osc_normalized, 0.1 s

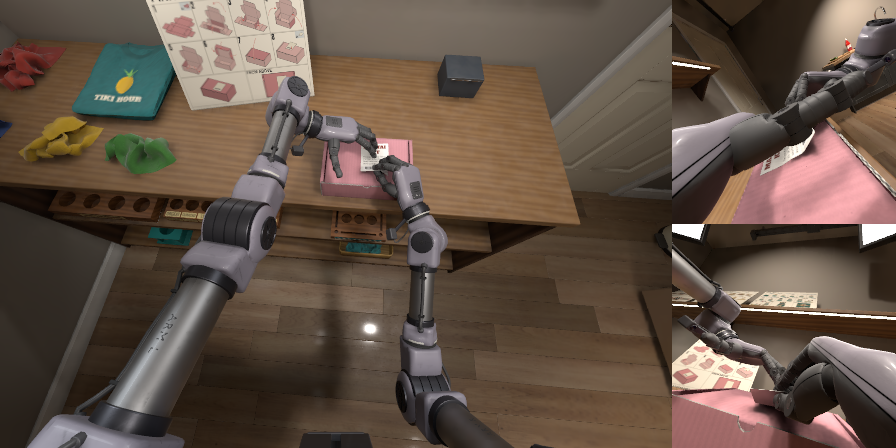R 589 -109 961, 71 54 -46, 58 -8 81, 0, tips 15 40 123, 21 50 125, 5 52 123, -11 47 121, -28 49 109. L 645 -54 937, -9 -41 -91, -8 91 -40, 56, tips 122 -26 45, 25 -97 126, 5 -98 125, -15 -97 122, -38 -96 106. Base. Head 0 69. Camera 216 0 1526, 36 0 -93, 0 -100 0

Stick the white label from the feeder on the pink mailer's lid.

[0.000, 0.000, 0.000, 0.000, 0.000, 0.000, 0.99, 0.000, 0.000, 0.000, 0.000, 0.000, 0.000, 0.000, 0.000, 0.000, 0.000, 0.000, 0.000, 0.000, 0.000, 0.000, 0.000, 0.000, -0.038, 0.000, -0.004, 0.013, -0.17, 0.000, 0.000, 0.000, 0.000, 0.000, 0.000, 0.000, 0.000, 0.000, 0.000, 0.000, 0.000, 0.000, 0.000, 0.000, 0.000, 0.000, 0.000, 0.000, 0.000]
